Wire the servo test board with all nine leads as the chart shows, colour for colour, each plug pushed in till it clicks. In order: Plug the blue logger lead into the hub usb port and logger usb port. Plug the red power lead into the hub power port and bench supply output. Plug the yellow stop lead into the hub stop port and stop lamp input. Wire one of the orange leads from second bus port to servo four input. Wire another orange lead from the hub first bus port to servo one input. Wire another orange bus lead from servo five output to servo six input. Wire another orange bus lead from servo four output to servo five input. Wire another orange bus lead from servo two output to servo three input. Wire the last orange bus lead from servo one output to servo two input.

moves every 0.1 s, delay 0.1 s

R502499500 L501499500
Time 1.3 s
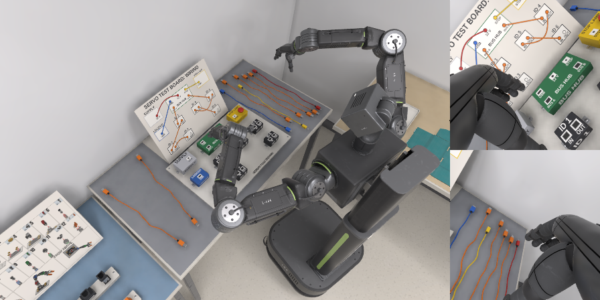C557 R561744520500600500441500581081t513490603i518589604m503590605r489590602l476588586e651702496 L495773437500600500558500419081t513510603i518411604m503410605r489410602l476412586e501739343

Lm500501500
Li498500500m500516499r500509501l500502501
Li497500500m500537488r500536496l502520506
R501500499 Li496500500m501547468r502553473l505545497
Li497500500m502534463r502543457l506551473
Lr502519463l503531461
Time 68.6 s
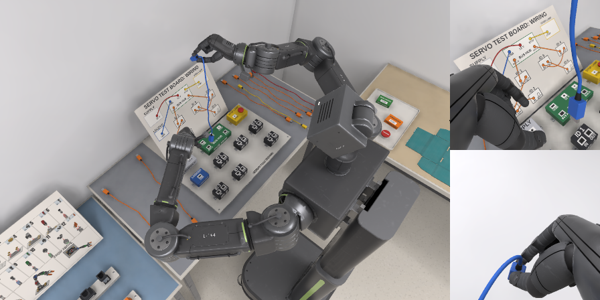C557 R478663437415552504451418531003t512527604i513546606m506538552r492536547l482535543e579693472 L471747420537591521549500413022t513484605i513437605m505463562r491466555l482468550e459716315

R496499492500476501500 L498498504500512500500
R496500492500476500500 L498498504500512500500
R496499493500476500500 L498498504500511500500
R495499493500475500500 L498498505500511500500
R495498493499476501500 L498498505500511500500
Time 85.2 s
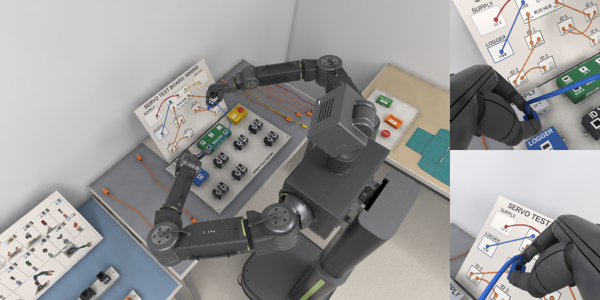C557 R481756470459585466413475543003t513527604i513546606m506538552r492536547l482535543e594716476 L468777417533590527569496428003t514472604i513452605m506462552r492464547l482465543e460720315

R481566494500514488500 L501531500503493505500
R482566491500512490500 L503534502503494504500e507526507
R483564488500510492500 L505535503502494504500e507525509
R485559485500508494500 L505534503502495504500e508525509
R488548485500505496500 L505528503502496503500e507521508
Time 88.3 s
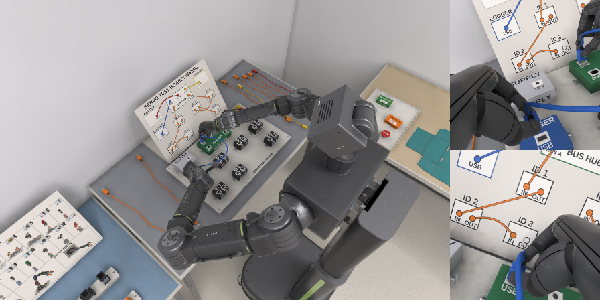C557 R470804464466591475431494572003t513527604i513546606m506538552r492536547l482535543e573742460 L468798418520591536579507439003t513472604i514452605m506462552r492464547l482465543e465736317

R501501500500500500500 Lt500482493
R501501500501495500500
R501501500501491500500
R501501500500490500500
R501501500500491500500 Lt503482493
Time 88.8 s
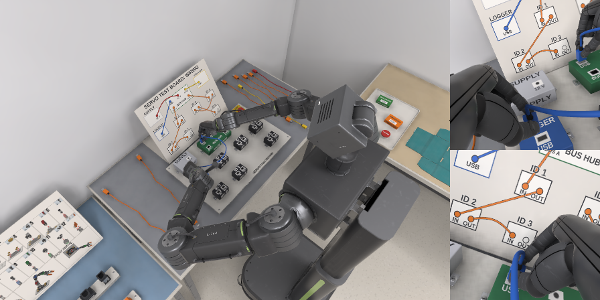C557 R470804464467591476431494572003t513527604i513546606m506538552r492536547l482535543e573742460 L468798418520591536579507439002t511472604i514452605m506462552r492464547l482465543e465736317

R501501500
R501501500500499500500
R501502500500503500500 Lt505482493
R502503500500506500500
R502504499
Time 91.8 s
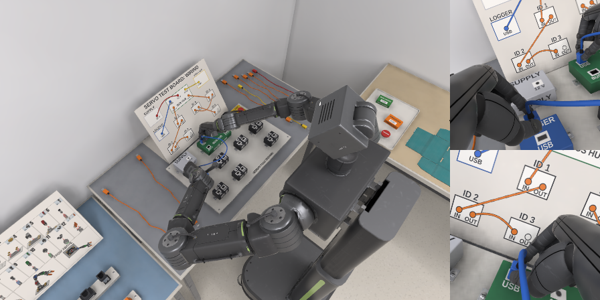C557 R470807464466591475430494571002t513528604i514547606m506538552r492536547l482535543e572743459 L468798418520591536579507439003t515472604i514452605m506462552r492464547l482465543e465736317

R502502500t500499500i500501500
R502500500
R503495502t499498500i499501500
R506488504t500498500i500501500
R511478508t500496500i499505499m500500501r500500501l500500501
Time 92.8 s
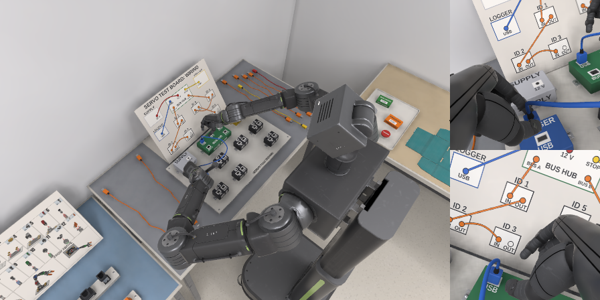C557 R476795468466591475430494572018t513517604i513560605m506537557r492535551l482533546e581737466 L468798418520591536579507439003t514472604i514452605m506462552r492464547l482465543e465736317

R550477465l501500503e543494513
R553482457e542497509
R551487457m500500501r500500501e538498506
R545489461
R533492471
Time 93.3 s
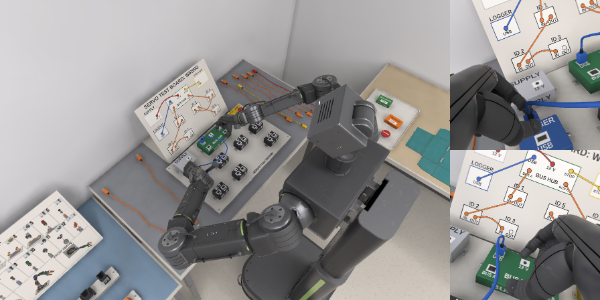C557 R495785456466591476431493572018t513518604i513561605m505537562r492534555l482533550e598735471 L468798418520591536579507439003t514472604i514452605m506462552r492464547l482465543e465736317

R522495481 Lt500482493
R511498489
hold
hold
hold
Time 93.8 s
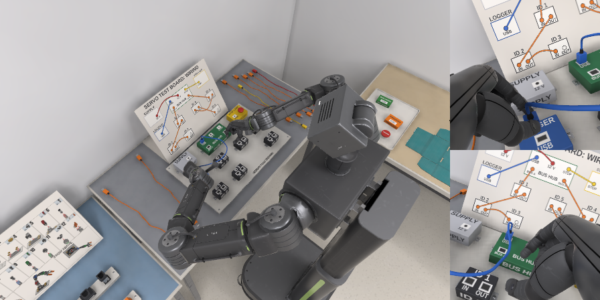C557 R503783448466591475430494572018t513518604i513561605m505536562r492534555l482533550e604735472 L468798418520591536579507439002t513472604i514452605m506462552r492464547l482465543e465736317

hold
hold
hold
hold
L501502500500501500500
L501505500
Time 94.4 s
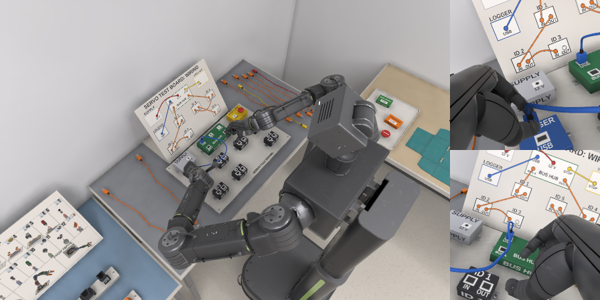C557 R504784448467591475430494571018t513518604i513561605m505536562r492534555l482533550e604735472 L468798418520591536579507439002t512472604i514452605m506462552r492464547l482465543e465736317

L502510500501503500500
L502514500501504500500
L502515500501504500500t503482493
L502514500501503500500
L501510500501504500500
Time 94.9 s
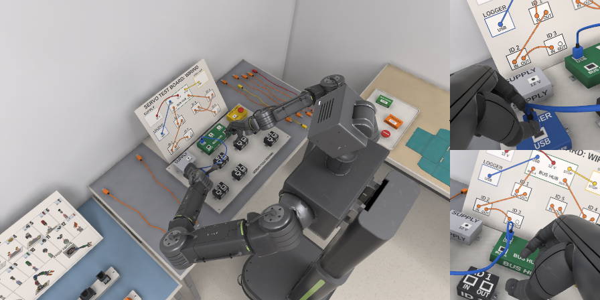C557 R504783448467591475430494571018t513518604i513561605m505536562r492534555l482533550e604735472 L469802419522591536576507436002t512472604i514452605m506462552r492464547l482465543e466738318

L501507500501505500500
L500504499501506500500
L500502499500505500500
L500501499500501500500
L501501500500496500500
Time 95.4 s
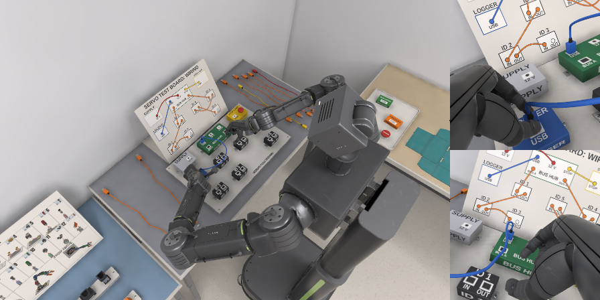C557 R504783448467591475430494571018t513518604i513561605m505536562r492534555l482533550e604735472 L469805419524590535572508431002t513472604i514452605m506462552r492464547l482465543e466738318

L501501500500492501500
L501501499500489500500
L501501499500491500500
hold
L501502500500501500500
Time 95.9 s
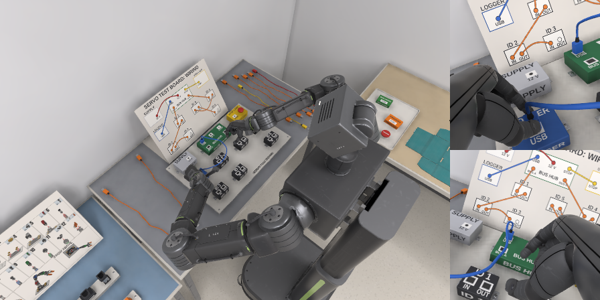C557 R504783448467591475430494571018t513518604i513561605m505536562r492534555l482533550e604735472 L469805419521590537578508437002t513472604i514452605m506462552r492464547l482465543e467741318

L500502500500506500500
L500502500500509501500
L499501499500510501500
hold
L500501499500502500500
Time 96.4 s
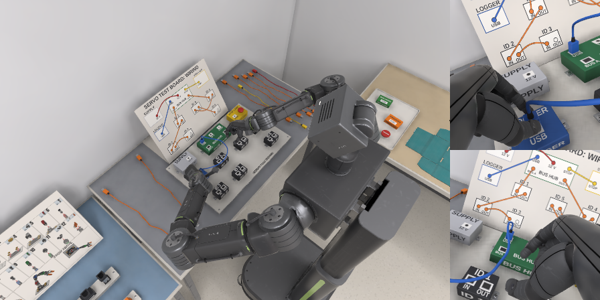C557 R504783448467591475430494571018t513518604i513561605m505536562r492534555l482533550e604735471 L469806419523590536573508432002t513472604i514452605m506462552r492464547l482465543e467740318

L500502499500497500500
L501503499500494500500
L501504499e502504503
hold
hold
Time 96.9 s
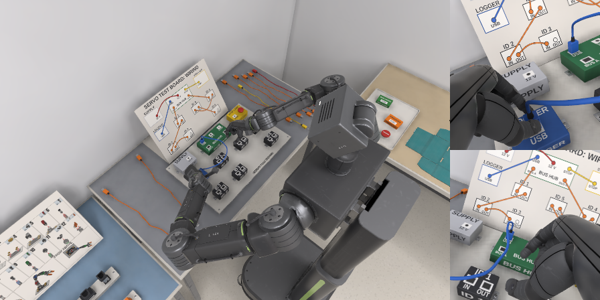C557 R504783448467591475430494571018t513518604i513561605m505536562r492534555l482533550e604735471 L469806419522590536574508434002t514472604i514452605m506462552r492464547l482465543e467740318

L500504499
hold
hold
hold
Lt502474488i506527485m500500501
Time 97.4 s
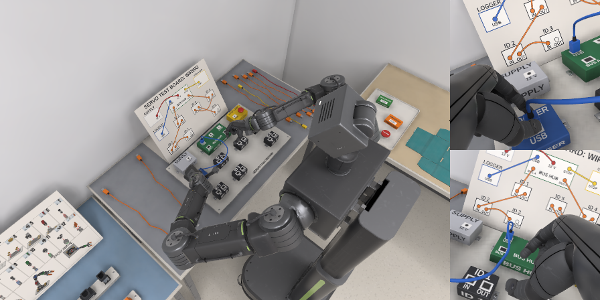C557 R504783448467591475430494571018t513518604i513561605m505536562r492534555l482533550e604735471 L469806419522590537575508434002t514472604i514452605m506462552r492464547l482465543e467740318

Lt503469484i507531480
L501503499i507532480
hold
L501505499
L501506499
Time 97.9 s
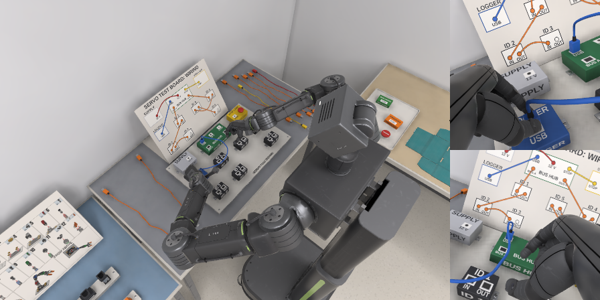C557 R504783448467591475430494571018t513518604i513561605m505536562r492534555l482533550e604735471 L469806419522590537575508434002t514471604i514453605m506462553r492464547l482465543e467740318

L500508498
L500510498
L500510498
L500510498
hold
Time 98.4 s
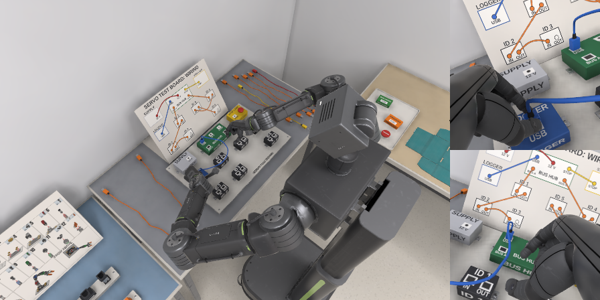C557 R504783448467591475430494571018t513518604i513561605m505536562r492534555l482533550e604735471 L469808419522590537575509434002t515471604i514453605m506462553r492464547l482465543e467741318

hold
Lt501470484m500500499
hold
hold
R503495501501497500500t500499500i500501500 L502505499t500484494i503518492
R506488502502494500500 L502503499t500500501i500501500m500500501
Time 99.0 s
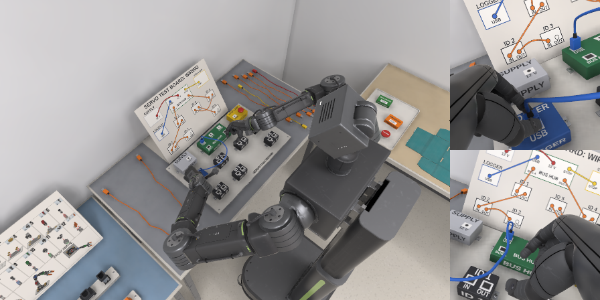C557 R504783448467591475430494571018t513518604i513561605m505536562r492534555l482533550e604735471 L468808419522590537575509434002t515471604i514452605m506462552r492464547l482465543e467741318

R510478505504489500500 L502501499t500501500i500499500
R515469507506484500500 L501499499t500501500i499499500
R519462508507480500500 L500493498t500502499i500499499
R523459509508477500500 L498489495t500502499i500498499
R527462511508476499500 L494481491t499508500i499491499m500501503r500500502l500501503
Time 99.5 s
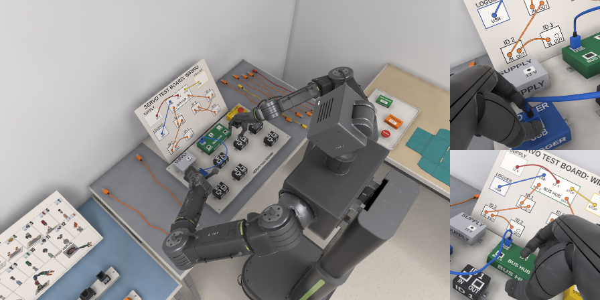C557 R509773451472593476418490556019t513517604i513562605m505537562r492534556l482533550e610728474 L468808418522590536575508434006t515474604i514449605m506462553r492464547l482465543e467741318

R531469513508476499500 L491474487t498511501i499487500r500501503
R536477516508476499500 L489462486i499490500m499501506r500502506l500501505
R540483518508476500500 L488452486500501500500m499501506l500501503e488465482
R543487520508476500500 L493442491499503499500t499501500i500499500r500500503l500500502
R545488520508476500500 L499436498499506499500m500500503r500500503l500500501
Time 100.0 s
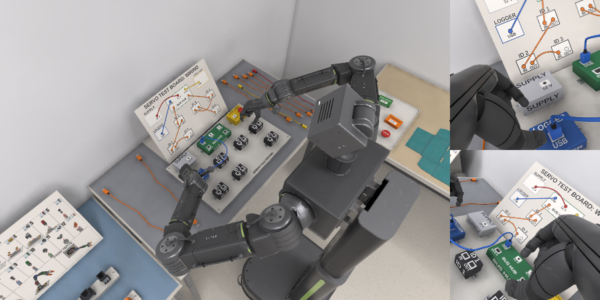C557 R522763457481596479404486525019t513517604i513562605m505537562r492534556l482533550e625715474 L464794414522591536575508434022t513485604i513437605m505464560r492466553l482467548e464733312

R545489520508476499500 L506432508499509499500r500500502l500500501
R545489520509475499500 L512433516499510499500r500500502l501501502
R544490520508475499500 L519440526498511499500e491466523
R544489520508475500500 L526450534498512498500e492471534
R545489520508475500500 L532463544498512498500
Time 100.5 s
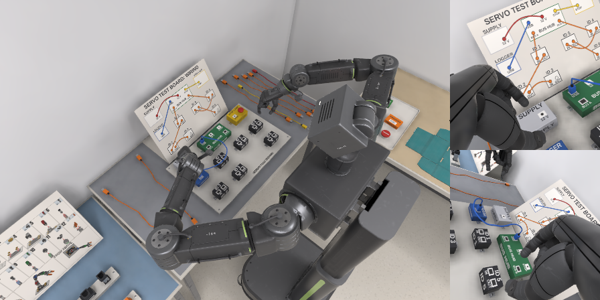C557 R540759465488598485401486490019t513517604i513562605m505537562r492534556l482533550e641709469 L468769419527591532567506426022t513484604i513437605m505463562r492466555l482467550e460718312

R545489520508475500500 L538473551498512499500
R545489519508475499500 L541478555499512499500
R545490519508476499500 L543481557499511499500e507490563
R545490519508476499500 L543481557499511499500
R546490519508476499500 L543482557499511499500
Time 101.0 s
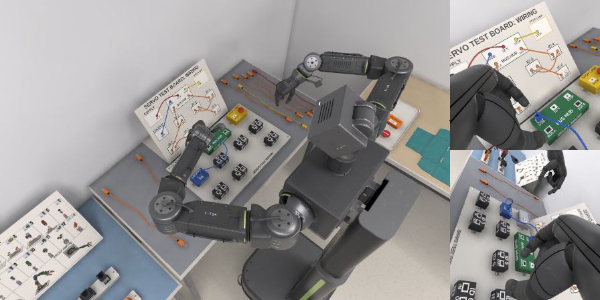C557 R558755473491599494411489457019t513517604i513562605m505537562r492534556l482533550e650707463 L483758440534591524553503415022t513484604i513437605m505463562r492466556l482467550e460712334

R546489519509475499500 L543482557499511499500
R545490518509476498500 L542482556500511499500e526493562
R541491517508478498500 L539484551500510499500e528492557
R535492514506481498500 L533486544500509499500
R526494510504486499500 L524490531
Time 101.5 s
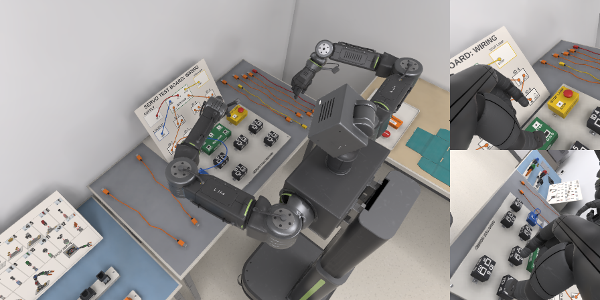C557 R576751482492600503429497430019t513517604i513562605m505537562r492534556l482533550e655705459 L500752462538591516540500408022t513484604i513437605m505463562r492466556l482467550e468708359

R516496505503491499500 L514493518501503500500
R508497502 L507496508501501500500
hold
hold
hold
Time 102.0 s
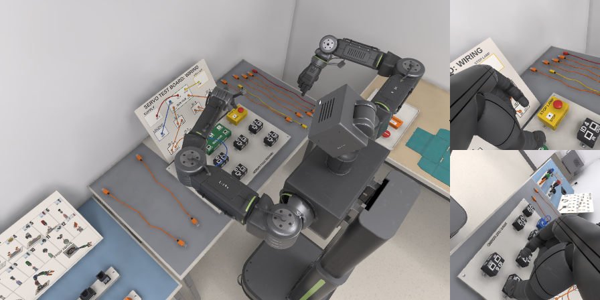C557 R581750484493600506437500423019t513517604i513562605m505537562r492534556l482533550e657704458 L506750469539591515536500407022t513484604i513437605m505463562r492466556l482467550e474707368

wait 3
L499500497
hold
L499500497
hold
hold
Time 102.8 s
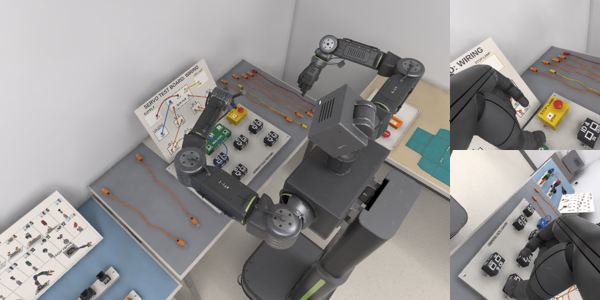C557 R582750484493600505437500423019t513517604i513562605m505537562r492534556l482533550e656704458 L505750469539591515536500407022t513484604i513437605m505463562r492466556l482467550e474707368

hold
B500497500
B500490500
R501500499 B500478501
B500467501
B500458501
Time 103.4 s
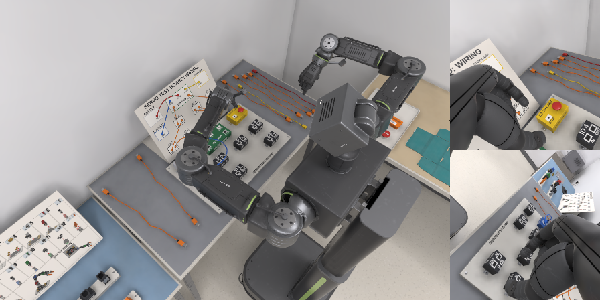C557 R583749486493600506437500423019t513517604i513562605m505537562r492534556l482533550e659704461 L507750471539591515536500407022t513484604i513437605m505463562r492466556l482467550e477707371

B500451501
B500447501
B500445501
B500447501
B500451501
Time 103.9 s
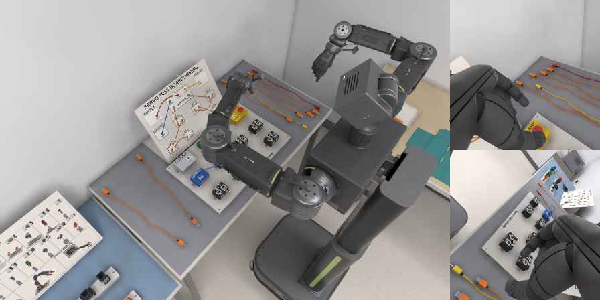C557 R601750507493600505437500422019t513517604i513562605m505537562r492534556l482533550e676704481 L525750491539591515536500407022t513484604i513437605m505463562r492466556l482467550e494707390

B500457501
B500466501
B500477501
B500488500
hold
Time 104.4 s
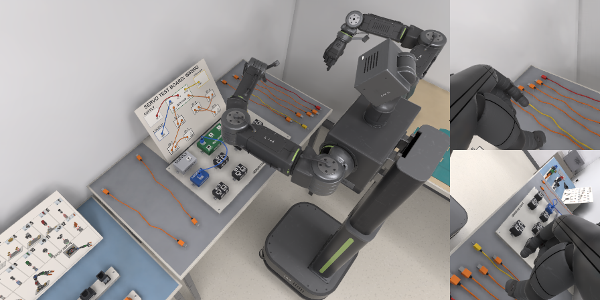C557 R614750523493600505437499422019t513517604i513562605m505537562r492534556l482533550e689704496 L538750507539591515537500407022t513484604i513437605m505463562r492466556l482467550e507707404

hold
hold
hold
hold
hold
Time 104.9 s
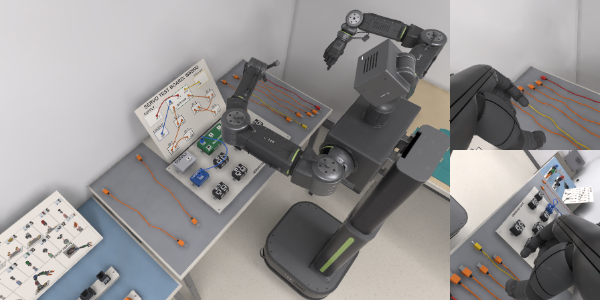C557 R614750522493600506437500422019t513517604i513562605m505537562r492534556l482533550e690704497 L538750506539591515537500407022t513484604i513437605m505463562r492466556l482467550e507707405

hold
hold
R500507498 L501507499
R501518498 L502516502
R501535499 L504526504500501500500
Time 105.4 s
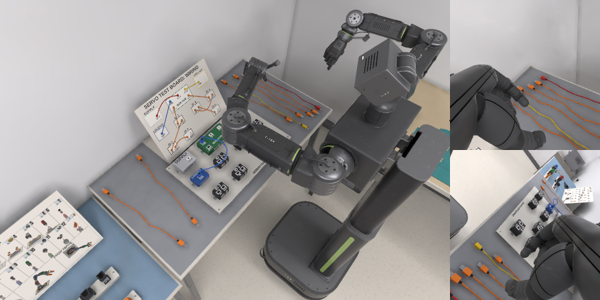C557 R614750523493600506437500422019t513517604i513562605m505537562r492534556l482533550e690704497 L538750507539591515537500407022t513484604i513437605m505463562r492466556l482467550e508708405

R501550499 L503530505
R501562498 L503525503
R502568497 L502517502
R503571497 L501508500501500500500
R503572497501501500500
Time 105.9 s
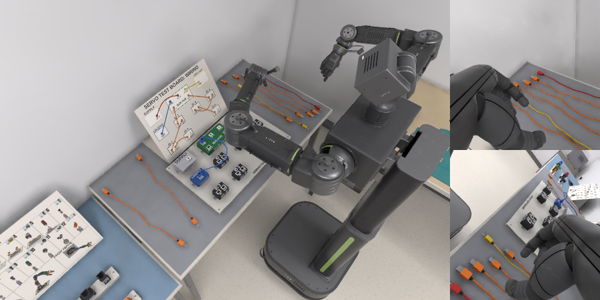C557 R615770523493600505437499422019t513517604i513562605m505537562r492534556l482533550e688706499 L539760509539591515536500407022t513484604i513437605m505463562r492466556l482467550e510714408

R502572498
R501568498
R501557498
R501544498
R501527498
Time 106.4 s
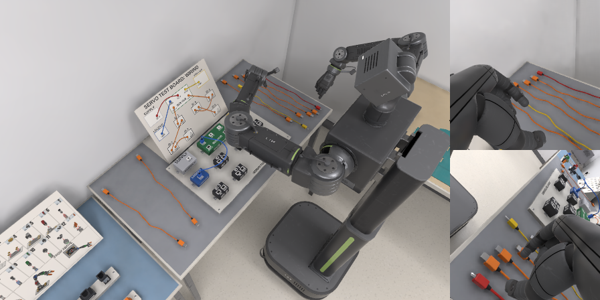C557 R615798522493600505437499423019t513517604i513562605m505537562r492534556l482533550e680713504 L539761509539591515536500407022t513484604i513437605m505463562r492466556l482467550e510714408

hold
hold
hold
hold
R500504499500501500500t500502500i500498500
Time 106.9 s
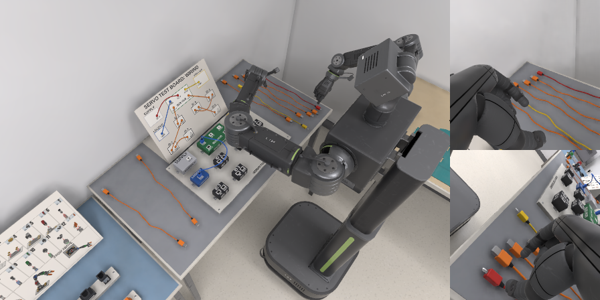C557 R615805522493600506437500423019t513517604i513562605m505537562r492534556l482533550e677716505 L539761509539591515536500407022t513484604i513437605m505463562r492466556l482467550e510714408

R500510499500502500500t500508499i500492499r500500499
R501520499500503500500t500501500i500498500r499500500
R501526500501504500500t501508499i501491498r500500499
R500529500501504500500t500497501i500502501r500500501e486513505
R500527500e485512505
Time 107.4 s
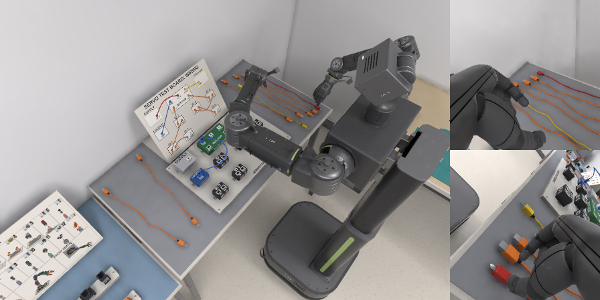C557 R616812522493600506434500425010t513523604i514555604m505537562r491534555l482533550e675718506 L539761509539591515536500407022t513484604i513437605m505463562r492466556l482467550e510714408

R500520499i499505501
R501513499
R500507498
hold
hold
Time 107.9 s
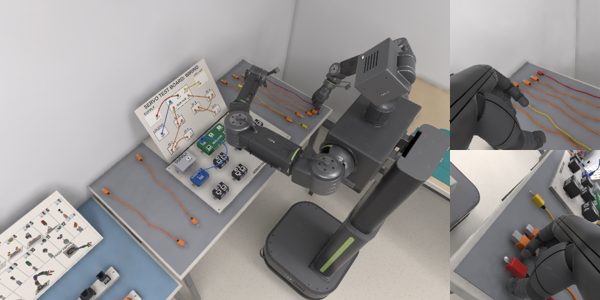C557 R616819523493600506433500426016t513519605i513559606m505537562r492534556l482533550e671721507 L539761509539591515536500407022t513484604i513437605m505463562r492466556l482467550e510714408

hold
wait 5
Rt500506500i500494500
hold
Rt500506500i500494500
Rt500505500i500494500
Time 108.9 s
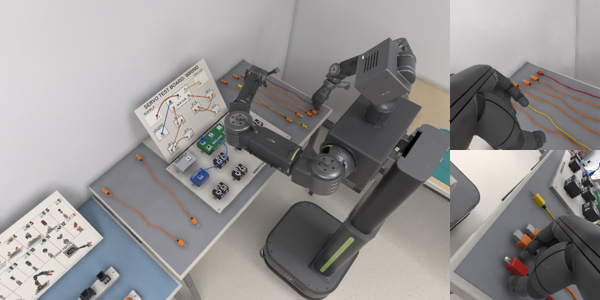C557 R615819523493600506433500426011t513523605i513555606m505537562r492534556l482533550e671722507 L539761509539591515536500407022t513484604i513437605m505463562r492466556l482467550e510714408

Rt500505500i501494500
Rt500505500i501494500
Rt500501499
Rt500508497i501491496m500500499r500500499
Rt501515494i502484493m500500497r500500497l500500498
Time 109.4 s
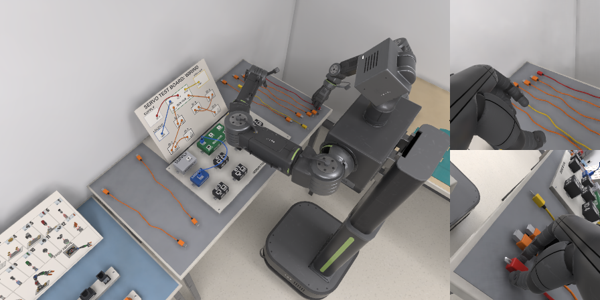C557 R615819523493600506433500426004t513527605i513550606m505537562r492534556l482533550e671722507 L539761509539591515536500407022t513484604i513437605m505463562r492466556l482467550e510714408

Rt502521492i503481491
Rm500500497
Rt503519493m500500497r500500498l501500498
Rr500500498
Rt505518493i499481491m500500497r500500498l500500498
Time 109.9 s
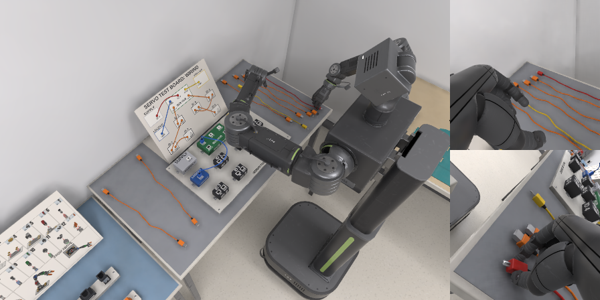C557 R615819523493600506433500426000t511529604i518548606m505537558r492534553l482533548e671722507 L539761509539591515536500407022t513484604i513437605m505463562r492466556l482467550e510714408

hold
Rt506518493m500500498r500500498l500500498
Ri501481492m500500498r500500498
hold
R500493499t506518493m500501498r500501498l500501499
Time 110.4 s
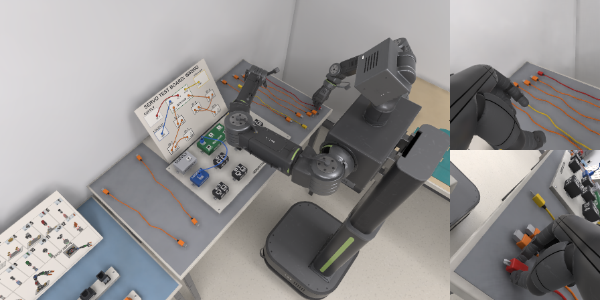C557 R616819523493600506433500426001t512529604i515548606m505537554r492533550l482533545e671722507 L539761509539591515536500407022t513484604i513437605m505463562r492466556l482467550e510714408

R499485499
R499470499499500500500
R498455500499500501500
R496443500499500502500r500501499l500501499
R492436499498500503500
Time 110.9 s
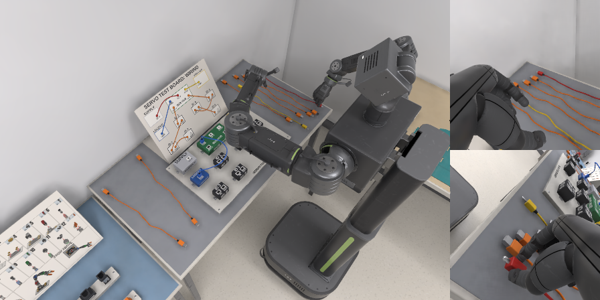C557 R615812523493600506433500426002t515529604i516548606m505538553r492534548l482534544e675718506 L539761509539591515536500407022t513484604i513437605m505463562r492466556l482467550e510714408

R484436495497499504500
R475438491496499505500
R466442487495499506500
R460444484494499507500
R457446483494499508500
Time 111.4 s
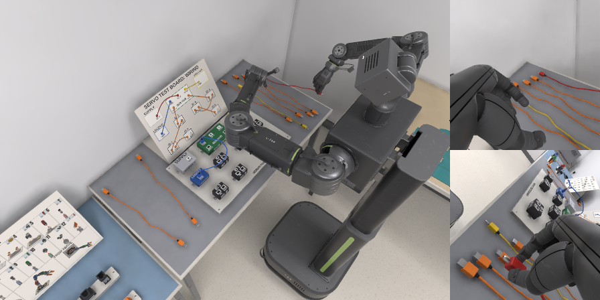C557 R608787521488599503433494426002t515529604i516548606m505538553r492535547l482535543e681711503 L539761509539591515536500407022t513484604i513437605m505463562r492466556l482467550e510714408

R456446482494499509500
R456447482494499509500
R456447482494499509500
R456447482493498509500
R456447481493498508500e479498512
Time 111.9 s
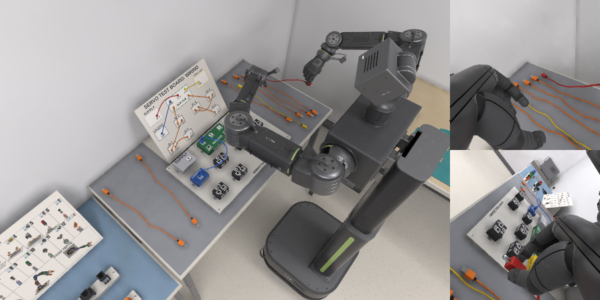C557 R590766514477597495436481426002t515529604i516548606m505538553r492535547l482535543e678710505 L539761509539591515536500407022t513484604i513437605m505463562r492466556l482467550e510714408

R457447482494499508500e477496512
R458448482494499508500e475495512
R465450484495499508500
R473453487495499508500
R483457491496499507500
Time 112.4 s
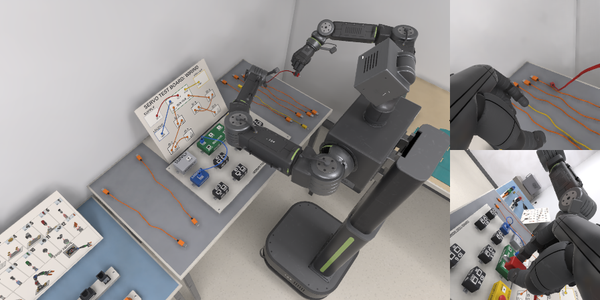C557 R572745508467593486440468427002t516529604i516548606m505538553r492535547l482535543e669708510 L539761509539591515536500407022t513484604i513437605m505463562r492466556l482467550e510714408

R492460494496500506500
R498462496497500505500
R501463497497500504500
R502463497497499504500
R502462497497499505500
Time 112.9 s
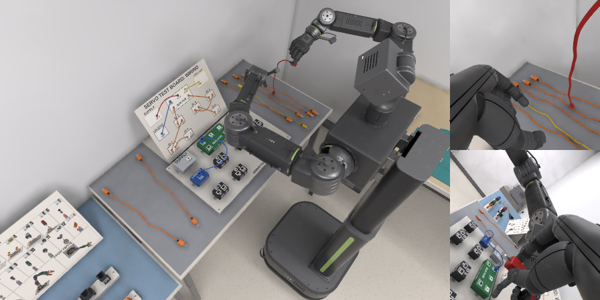C557 R568728506460590481443459428002t516529604i516548606m505538553r492535547l482535543e667706511 L540761509539591515536500407022t513484604i513437605m505463562r492466556l482467550e510714408

R502457497496499505500
R503451497496499506500
R503443497495499507500e495489501
R503436497495499508500e493486502
R504431496494499508500
